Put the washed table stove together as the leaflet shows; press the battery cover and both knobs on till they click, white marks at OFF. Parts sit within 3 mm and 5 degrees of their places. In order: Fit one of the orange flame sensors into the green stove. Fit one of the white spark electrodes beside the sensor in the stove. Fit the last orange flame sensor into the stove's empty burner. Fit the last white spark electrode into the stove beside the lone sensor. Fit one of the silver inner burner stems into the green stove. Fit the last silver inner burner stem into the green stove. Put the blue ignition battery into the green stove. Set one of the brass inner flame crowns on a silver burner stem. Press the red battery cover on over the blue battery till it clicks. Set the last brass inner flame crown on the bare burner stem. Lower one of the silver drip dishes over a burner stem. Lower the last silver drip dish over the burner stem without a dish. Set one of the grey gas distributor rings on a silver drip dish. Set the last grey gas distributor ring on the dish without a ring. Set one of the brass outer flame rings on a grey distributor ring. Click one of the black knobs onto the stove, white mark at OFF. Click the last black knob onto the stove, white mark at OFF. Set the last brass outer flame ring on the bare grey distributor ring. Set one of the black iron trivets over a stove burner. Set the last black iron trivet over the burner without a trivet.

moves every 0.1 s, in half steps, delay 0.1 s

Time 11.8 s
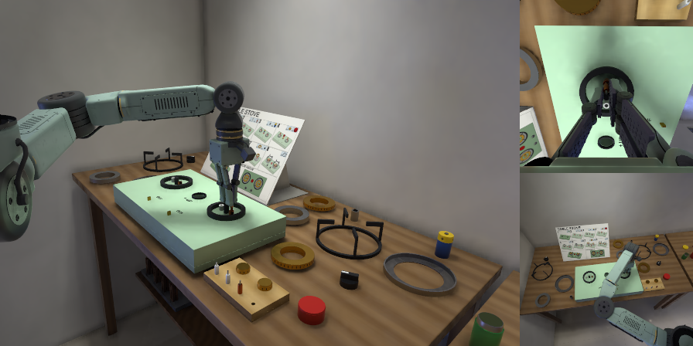C518 R482586447500600500423500436008e393536439

R500508500
hold
hold
hold
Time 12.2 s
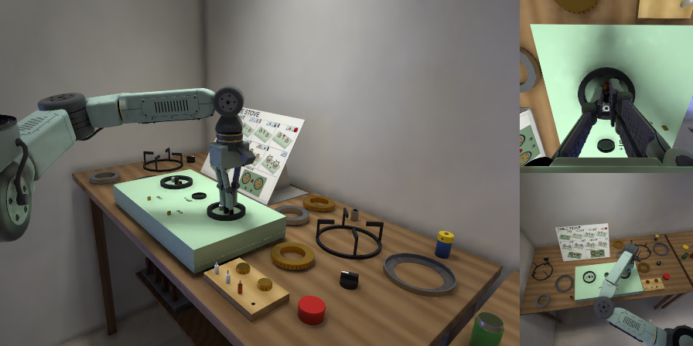C518 R482588447500600500423500436008e392537439

R500500500500500502512
hold
hold
hold
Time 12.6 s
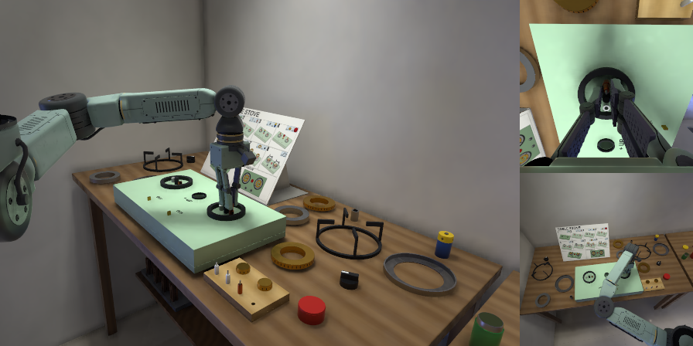C518 R482588447500600500423500436019e393537439

hold
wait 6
R498502500
hold
hold
